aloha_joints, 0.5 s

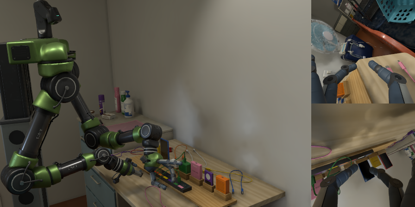R joints -24 -38 132 -26 -43 -61, 381 -65 80, 58 67 -46, -59 74 33, 66, tips 0 -20 145, 12 104 128, -12 21 147. L joints -49 27 82 26 -94 4, 457 -345 129, 29 -80 -52, -63 25 -74, 66, tips 0 21 145, 12 -103 128, -12 -22 146. Torso joints 558. Base. Camera 161 -1550 748, 21 95 -23, 97 -23 -5
[-0.847, 0.466, 1.438, 0.452, -1.649, 0.071, 0.53, 0.000, 0.021, 0.145, 0.012, -0.103, 0.128, -0.012, -0.022, 0.146, -0.421, -0.666, 2.304, -0.449, -0.756, -1.072, 0.52, 0.000, -0.020, 0.145, 0.012, 0.104, 0.128, -0.012, 0.021, 0.147, 0.558, 0.000, 0.000, 0.000]

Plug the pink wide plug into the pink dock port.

[-0.916, 0.727, 0.977, 0.526, -1.939, 0.431, 0.53, 0.000, 0.021, 0.145, 0.012, -0.104, 0.128, -0.012, -0.022, 0.146, -0.335, -0.747, 2.311, -0.158, -0.595, -1.204, 0.53, 0.000, -0.020, 0.145, 0.012, 0.104, 0.128, -0.012, 0.022, 0.147, 0.558, 0.000, 0.000, 0.000]
